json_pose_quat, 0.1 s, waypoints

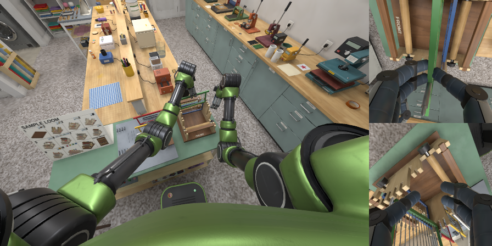R 593 -295 265, -7 22 -97, -92 36 15, 30, tips 0 -24 146, 12 23 147, -12 23 147. L 674 -166 293, -10 -25 -96, 99 10 -13, 1, tips 0 10 144, 12 -9 146, -12 -9 146. Base. Camera 103 -14 899, 51 -9 -85, -17 -99 0
{"right": {"position": [0.593, -0.295, 0.265], "rotation": [0.034, -0.553, 0.825, 0.111], "gripper": 0.030, "thumb": [0.000, -0.024, 0.146], "index": [0.012, 0.023, 0.147], "middle": [-0.012, 0.023, 0.147]}, "left": {"position": [0.674, -0.166, 0.293], "rotation": [0.045, 0.656, 0.742, -0.130], "gripper": 0.001, "thumb": [0.000, 0.010, 0.144], "index": [0.012, -0.009, 0.146], "middle": [-0.012, -0.009, 0.146]}, "base": [0.000, 0.000, 0.000]}

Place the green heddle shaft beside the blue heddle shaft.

{"right": {"position": [0.593, -0.294, 0.265], "rotation": [0.037, -0.552, 0.825, 0.113]}, "left": {"position": [0.677, -0.176, 0.259], "rotation": [0.051, 0.657, 0.741, -0.131], "gripper": 0.000, "thumb": [0.000, -0.019, 0.126], "index": [0.012, 0.016, 0.132], "middle": [-0.012, 0.017, 0.133]}}
